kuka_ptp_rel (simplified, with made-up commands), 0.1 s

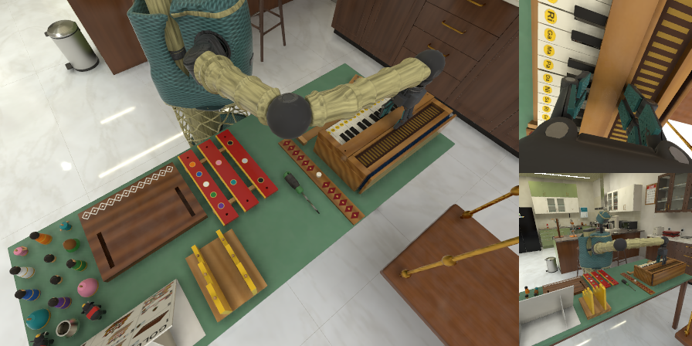R joints 114 43 70 90 107 87 -5, 819 -242 150, 0 0 -100, 75 -66 -1, 60. Torso joints 456. Base. Camera 481 -998 890, -12 47 -87, 97 23 -1

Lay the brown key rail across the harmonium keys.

GRIP(65.0)
